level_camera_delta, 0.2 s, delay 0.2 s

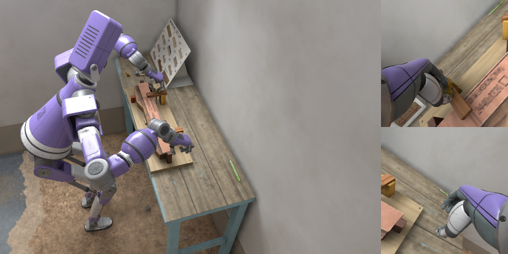R 36 1134 947, 0 100 0, 95 -1 32, 44, tips 15 17 124, 24 76 125, 6 76 125, -10 40 66. L -109 1198 1454, 0 100 0, -100 0 -6, 13, tips 15 -29 125, 24 -59 126, 6 -54 126, -10 -40 66. Base. Camera 2107, 5 72 70, 100 -7 0

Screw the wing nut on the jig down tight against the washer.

R500500500500500500501t500500500i500500500m500500500r500500499 L500500500500513500487t503472490i497516494m499511493r500500496
